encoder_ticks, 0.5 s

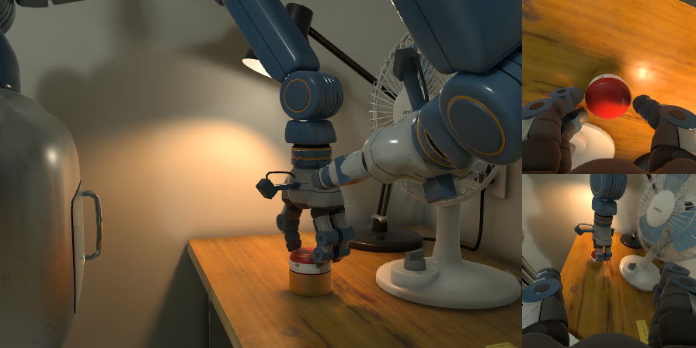R joints 30 56 0 85 49 72 -63, 504 -191 217, 11 94 -33, 99 -6 14, 115, tips 0 -72 116, 15 70 117, -15 70 117. L joints 1 69 12 90 -57 38 -16, 500 51 72, 1 0 -100, -34 94 0, 57, tips 0 41 115, 16 -39 117, -16 -38 117. Torso joints 249. Camera 225 -718 288, 25 96 -14, 97 -25 0
2387,2685,2051,3015,2607,2866,1329,115,0,-72,116,15,70,117,-15,70,117,2056,2828,2189,3068,1399,2486,1869,57,0,41,115,16,-39,117,-16,-38,117,249

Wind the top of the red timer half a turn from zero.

2387,2686,2051,3014,2607,2866,1329,115,0,-72,116,15,70,117,-15,70,117,1974,2665,2098,3295,1276,2319,2056,110,0,69,116,15,-66,118,-16,-66,118,249
